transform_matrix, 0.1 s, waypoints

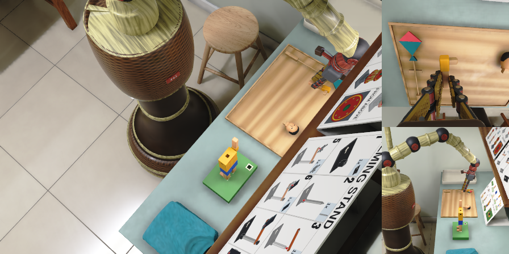R 539 413 97, -29 -12 -95, 33 -94 2, 14. Base. Camera 1010 -304 1541, -39 16 -91, 59 80 -12
matrix: 0.898 0.327 -0.293 0.539 0.305 -0.945 -0.118 0.413 -0.316 0.016 -0.949 0.097; gripper: 0.014
base: 0.000 0.000 0.000

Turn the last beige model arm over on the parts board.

matrix: 0.829 0.559 -0.006 0.530 0.559 -0.829 -0.015 0.401 -0.013 0.009 -1.000 0.092; gripper: 0.008
base: 0.001 0.000 0.000
